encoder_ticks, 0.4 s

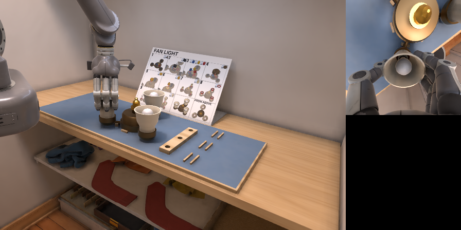R joints -59 32 -32 121 15 42 113, 440 225 107, -2 -3 -100, -42 -90 4, 68, tips 0 -45 175, 30 34 177, 0 46 178, -30 36 178. Torso joints 791. Base. Camera 77 -645 440, 57 73 -38, 80 -60 6
1382,2409,1689,3427,2223,2524,3334,68,0,-45,175,30,34,177,0,46,178,-30,36,178,791,0,0,2048

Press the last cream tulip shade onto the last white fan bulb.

1385,2412,1691,3426,2225,2522,3332,53,0,-17,169,30,22,175,0,19,173,-30,21,174,791,0,0,2048
